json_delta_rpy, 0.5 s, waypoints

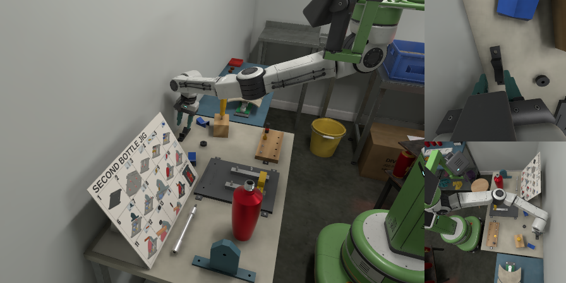R 974 -28 63, 16 0 -99, -99 0 -16, 38. Base. Camera 530 1092 797, 22 -79 -57, -96 -29 4

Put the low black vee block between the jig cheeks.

{"arm": {"position": {"x": -0.8, "y": -0.3, "z": -45.3}, "rotation": {"roll": 0.6, "pitch": -0.2, "yaw": 0.0}}, "base": {"forward": -0.1, "left": 0.0, "turn_left": 0.0}}
